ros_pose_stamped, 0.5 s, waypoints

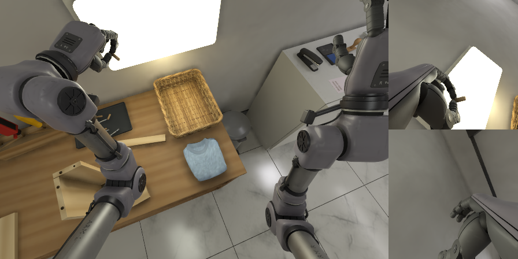R 525 -286 1330, 100 -6 -1, 2 14 99, 68, tips 14 5 124, 24 88 126, 5 88 125, -14 88 121, -37 89 109. L 575 212 1214, 63 -3 -78, -71 38 -59, 0, tips 16 -37 108, 21 -53 110, 5 -44 65, -12 -42 57, -28 -39 52. Base. Head 0 66. Camera 220 0 1528, 41 0 -91, 0 -100 0
right_pose: {position: {x: 0.5253, y: -0.2858, z: 1.3298}, orientation: {x: 0.481, y: 0.523, z: 0.446, w: 0.545}}
right_gripper: {position: 0.0682}
right_thumb: {thumb_x: 0.0144, thumb_y: 0.0050, thumb_z: 0.1240}
right_index: {index_x: 0.0242, index_y: 0.0880, index_z: 0.1255}
right_middle: {middle_x: 0.0050, middle_y: 0.0884, middle_z: 0.1251}
right_ring: {ring_x: -0.0145, ring_y: 0.0884, ring_z: 0.1214}
right_little: {little_x: -0.0368, little_y: 0.0885, little_z: 0.1091}
left_pose: {position: {x: 0.5752, y: 0.2115, z: 1.2143}, orientation: {x: -0.519, y: 0.786, z: -0.197, w: 0.270}}
left_gripper: {position: 0.0000}
left_thumb: {thumb_x: 0.0157, thumb_y: -0.0372, thumb_z: 0.1080}
left_index: {index_x: 0.0214, index_y: -0.0535, index_z: 0.1096}
left_middle: {middle_x: 0.0050, middle_y: -0.0445, middle_z: 0.0646}
left_ring: {ring_x: -0.0117, ring_y: -0.0422, ring_z: 0.0568}
left_little: {little_x: -0.0276, little_y: -0.0395, little_z: 0.0517}
base: {forward: 0.0000, left: 0.0000, turn_left: 0.000}
head: {pan: 0.000, tilt: 1.150}

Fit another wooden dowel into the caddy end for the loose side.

right_pose: {position: {x: 0.5253, y: -0.2868, z: 1.3294}, orientation: {x: 0.482, y: 0.526, z: 0.445, w: 0.541}}
right_gripper: {position: 0.0695}
right_thumb: {thumb_x: 0.0145, thumb_y: 0.0049, thumb_z: 0.1240}
right_index: {index_x: 0.0245, index_y: 0.0873, index_z: 0.1255}
right_middle: {middle_x: 0.0050, middle_y: 0.0885, middle_z: 0.1251}
right_ring: {ring_x: -0.0147, ring_y: 0.0882, ring_z: 0.1214}
right_little: {little_x: -0.0367, little_y: 0.0887, little_z: 0.1097}
left_pose: {position: {x: 0.5751, y: 0.2108, z: 1.2141}, orientation: {x: -0.520, y: 0.786, z: -0.196, w: 0.271}}
left_thumb: {thumb_x: 0.0171, thumb_y: -0.0412, thumb_z: 0.1061}
left_index: {index_x: 0.0214, index_y: -0.0494, index_z: 0.1072}
left_middle: {middle_x: 0.0050, middle_y: -0.0436, middle_z: 0.0654}
left_ring: {ring_x: -0.0115, ring_y: -0.0412, ring_z: 0.0576}
left_little: {little_x: -0.0274, little_y: -0.0395, little_z: 0.0516}
base: {forward: -0.0297, left: -0.1425, turn_left: 0.273}
